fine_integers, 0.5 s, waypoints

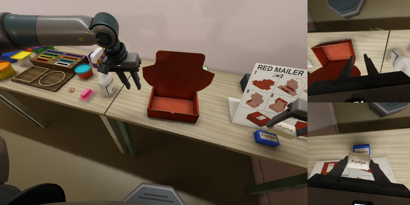R 446 -499 880, 19 -8 -98, 40 92 0, 81. L 548 146 963, 20 -15 -97, 8 99 -14, 41. Base. Camera 131 7 1350, 64 7 -76, 11 -99 0
44581,-49881,87952,5953,28759,-647,8066,54764,14600,96250,912,29266,-2127,4076,0,0,0

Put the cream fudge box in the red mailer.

52849,-29895,89396,3362,29101,-377,7929,54735,14634,96250,915,29261,-2146,4077,-4,1,-1
